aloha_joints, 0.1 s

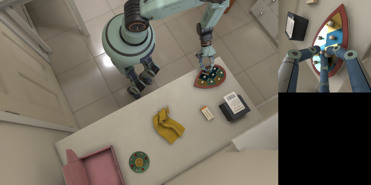R joints -43 50 122 -101 57 -3, 417 164 818, 66 -44 -61, -48 37 -79, 16, tips 0 -19 147, 12 6 146, -13 6 146. Torso joints 283. Base. Camera 365 -456 1933, -16 20 -97, 78 63 0
[-0.753, 0.866, 2.122, -1.758, 0.992, -0.049, 0.11, 0.000, -0.019, 0.147, 0.012, 0.006, 0.146, -0.013, 0.006, 0.146, 0.283, 0.000, 0.000, 0.000]

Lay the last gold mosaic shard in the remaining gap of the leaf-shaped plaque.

[-0.748, 0.866, 2.123, -1.764, 0.986, -0.051, 0.01, 0.000, -0.019, 0.146, 0.007, 0.006, 0.144, -0.009, 0.006, 0.144, 0.283, 0.000, 0.000, 0.000]
